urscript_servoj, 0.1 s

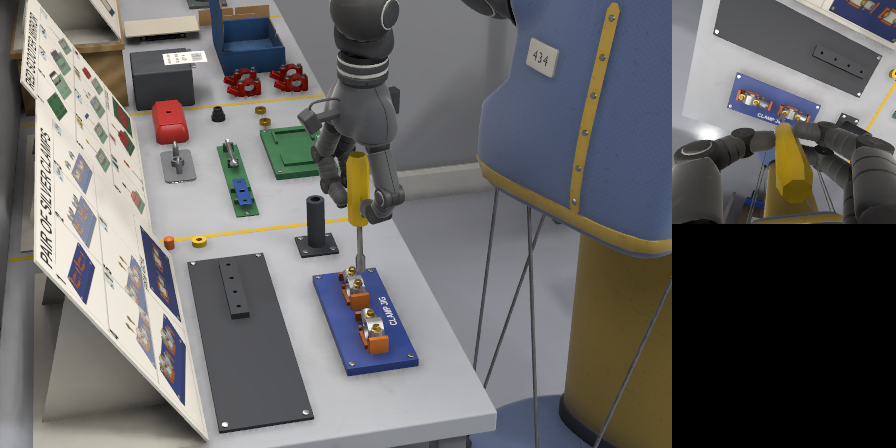R joints 138 13 -119 124 -54 32 -66, 554 27 162, -1 -6 -100, -11 -99 6, 18, tips 0 -20 158, 15 20 160, -15 20 160. Torso joints 516. Base. Camera 1287 977 813, -52 -70 -49, -80 60 -2
servoj([2.4139, 0.2320, -2.0792, 2.1625, -0.9412, 0.5538, -1.1532])
rq_move(225)
set_thumb([0.000, -0.020, 0.158])
set_index([0.015, 0.020, 0.160])
set_middle([-0.015, 0.020, 0.160])
set_torso([0.516])
set_base([0.000, 0.000, 0.0000])

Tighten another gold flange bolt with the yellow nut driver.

servoj([2.4455, 0.2297, -2.1047, 2.1875, -0.9064, 0.5348, -1.5685])
rq_move(250)
set_thumb([0.000, -0.017, 0.157])
set_index([0.015, 0.016, 0.159])
set_middle([-0.015, 0.017, 0.159])
set_base([0.000, 0.000, 0.0005])
